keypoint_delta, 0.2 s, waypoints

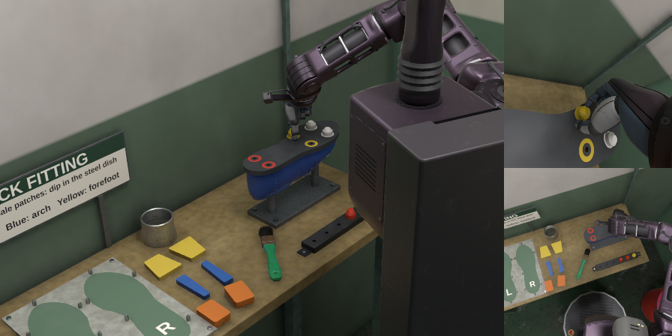R 53 799 1519, 1 100 0, -12 0 99, 18, tips 13 18 104, 13 60 105, 6 37 57, -8 35 50, -19 34 45. Base. Camera 959, -2 50 86, 100 5 0

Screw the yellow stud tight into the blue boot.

R501500500519499503480499498t499500500i500500500m499500504r500499504l501500503 B500500500
